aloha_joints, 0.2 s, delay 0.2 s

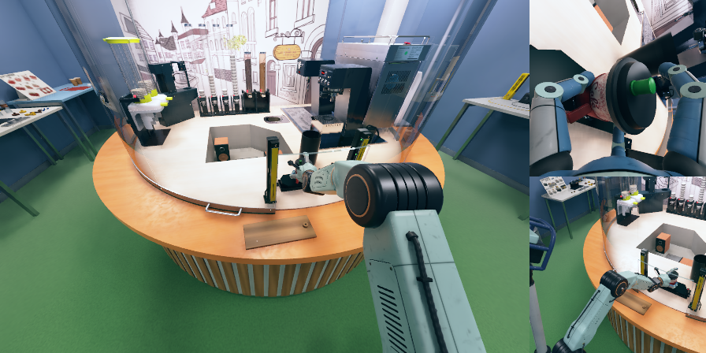R joints -1 37 85 13 -22 52, 776 -6 105, 92 -7 -38, 11 -90 43, 90, tips 0 -45 147, 60 35 146, -37 23 147. Torso joints 149. Base. Camera 69 207 612, 79 -3 -62, -3 -100 0
[-0.019, 0.652, 1.489, 0.225, -0.390, 0.916, 0.63, 0.000, -0.045, 0.147, 0.060, 0.035, 0.146, -0.037, 0.023, 0.147, 0.149, 0.000, 0.000, 0.000]

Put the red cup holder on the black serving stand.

[-0.016, 0.657, 1.441, 0.258, -0.293, 0.873, 0.53, 0.000, -0.036, 0.145, 0.061, 0.035, 0.147, -0.028, 0.012, 0.145, 0.149, 0.000, 0.000, 0.000]
